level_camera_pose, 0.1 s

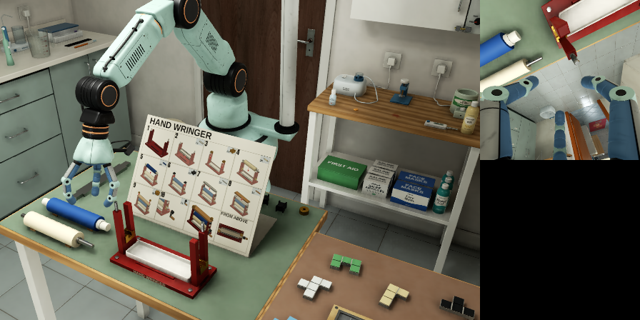R -350 622 900, -11 95 -28, 13 -27 -95, 75, tips 0 -46 147, 39 23 146, -39 22 147. Base. Camera 816, 1 50 87, 100 -1 0
R413656475489595472513473405075t500500500i500500500m500500500 B500500500

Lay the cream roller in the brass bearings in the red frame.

R402662478488597477492476403075i501500500m499500500
